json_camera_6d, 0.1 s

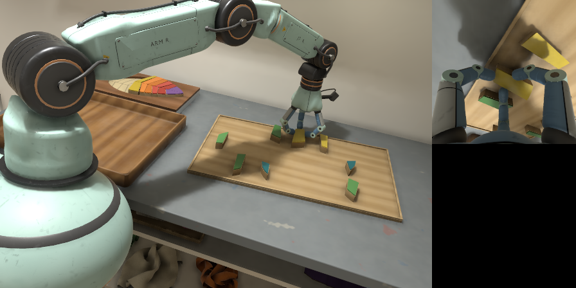R 248 -32 1223, -10 85 52, -17 50 -85, 34, tips 0 -25 132, 22 11 133, -22 12 133. Base. Camera 600, 10 -85 -51
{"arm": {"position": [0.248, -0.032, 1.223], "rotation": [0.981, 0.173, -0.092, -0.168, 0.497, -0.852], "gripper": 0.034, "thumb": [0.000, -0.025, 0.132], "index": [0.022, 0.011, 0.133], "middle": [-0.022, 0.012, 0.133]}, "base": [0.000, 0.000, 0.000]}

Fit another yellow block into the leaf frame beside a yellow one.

{"arm": {"position": [0.248, -0.032, 1.224], "rotation": [0.981, 0.173, -0.092, -0.168, 0.497, -0.851], "gripper": 0.019, "thumb": [0.000, -0.023, 0.131], "index": [0.014, 0.008, 0.129], "middle": [-0.013, 0.008, 0.129]}, "base": [0.000, 0.000, 0.000]}
